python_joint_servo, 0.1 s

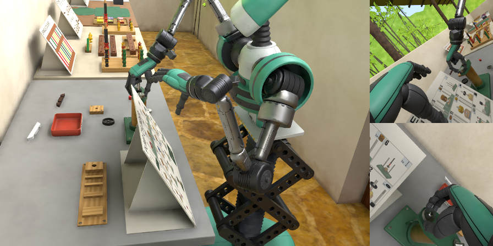R joints 159 22 -143 122 92 -34 77, 473 -56 1009, -1 1 -100, 97 22 -1, 24, tips 13 27 124, 23 66 125, 6 66 125, -10 43 56, -22 41 51. L joints 30 27 25 129 92 -94 -20, 410 206 1118, 31 -52 -80, -41 69 -60, 96, tips 15 12 123, 21 -106 124, 4 -106 125, -13 -107 122, -28 -104 102. Torso joints 230. Base. Camera 578 1174 1536, -20 -87 -46, -98 19 7
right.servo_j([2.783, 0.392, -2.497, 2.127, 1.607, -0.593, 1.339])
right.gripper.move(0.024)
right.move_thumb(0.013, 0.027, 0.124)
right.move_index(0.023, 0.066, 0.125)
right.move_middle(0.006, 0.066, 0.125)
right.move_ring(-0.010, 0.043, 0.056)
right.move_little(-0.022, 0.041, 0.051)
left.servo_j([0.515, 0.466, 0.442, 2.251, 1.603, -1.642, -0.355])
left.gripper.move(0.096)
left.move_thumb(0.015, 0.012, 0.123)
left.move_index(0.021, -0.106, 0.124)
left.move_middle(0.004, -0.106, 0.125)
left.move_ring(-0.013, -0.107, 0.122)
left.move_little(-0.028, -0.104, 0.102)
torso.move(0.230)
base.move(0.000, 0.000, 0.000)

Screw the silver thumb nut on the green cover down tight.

right.servo_j([2.664, 0.344, -2.328, 2.074, 1.564, -0.981, 1.783])
right.gripper.move(0.009)
right.move_thumb(0.020, 0.054, 0.115)
right.move_index(0.022, 0.054, 0.121)
right.move_middle(0.005, 0.055, 0.121)
right.move_little(-0.021, 0.041, 0.052)
left.servo_j([0.513, 0.464, 0.444, 2.246, 1.604, -1.643, -0.360])
